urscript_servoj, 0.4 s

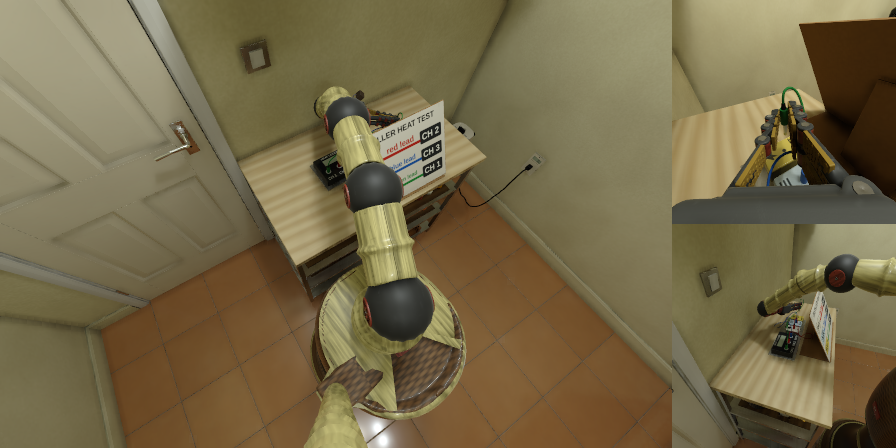R joints 25 70 16 45 -73 87 -50, 588 -546 148, -55 -80 -25, -83 55 4, 13. Torso joints 286. Base. Camera 32 149 958, 35 -27 -90, -60 -80 0
servoj([0.4308, 1.2291, 0.2764, 0.7900, -1.2711, 1.5246, -0.8683])
rq_move(231)
set_torso([0.286])
set_base([0.000, 0.000, 0.0000])

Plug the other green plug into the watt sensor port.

servoj([0.4236, 1.2823, 0.2675, 0.7503, -1.2795, 1.5336, -0.8393])
rq_move(255)
set_base([0.000, 0.000, 0.0001])
